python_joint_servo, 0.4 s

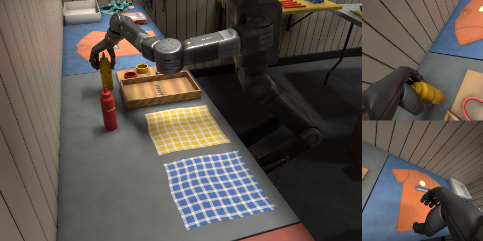R joints 92 87 -62 122 -103 85 -136, 414 -399 241, 0 1 -100, 98 -18 0, 54, tips 15 12 124, 21 81 126, 4 81 125, -12 82 122, -28 84 109. L joints 87 18 -77 76 55 -70 43, 632 25 115, 0 0 -100, -96 27 0, 44, tips 15 -16 124, 21 -74 125, 4 -75 125, -12 -71 122, -28 -75 109. Torso joints 239. Base. Camera 347 1273 688, -3 -82 -57, -100 4 0
right.servo_j([1.604, 1.514, -1.075, 2.126, -1.797, 1.482, -2.369])
right.gripper.move(0.054)
right.move_thumb(0.015, 0.012, 0.124)
right.move_index(0.021, 0.081, 0.126)
right.move_middle(0.004, 0.081, 0.125)
right.move_ring(-0.012, 0.082, 0.122)
right.move_little(-0.028, 0.084, 0.109)
left.servo_j([1.515, 0.318, -1.348, 1.326, 0.959, -1.220, 0.758])
left.gripper.move(0.044)
left.move_thumb(0.015, -0.016, 0.124)
left.move_index(0.021, -0.074, 0.125)
left.move_middle(0.004, -0.075, 0.125)
left.move_ring(-0.012, -0.071, 0.122)
left.move_little(-0.028, -0.075, 0.109)
torso.move(0.239)
base.move(0.000, 0.000, 0.000)

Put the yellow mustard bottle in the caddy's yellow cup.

right.move_middle(0.004, 0.082, 0.125)
right.move_little(-0.027, 0.084, 0.109)
left.servo_j([1.521, 0.318, -1.344, 1.327, 0.963, -1.227, 0.756])
left.gripper.move(0.025)
left.move_thumb(0.017, -0.044, 0.117)
left.move_index(0.020, -0.059, 0.122)
left.move_middle(0.004, -0.065, 0.123)
left.move_ring(-0.012, -0.068, 0.122)
left.move_little(-0.028, -0.070, 0.109)
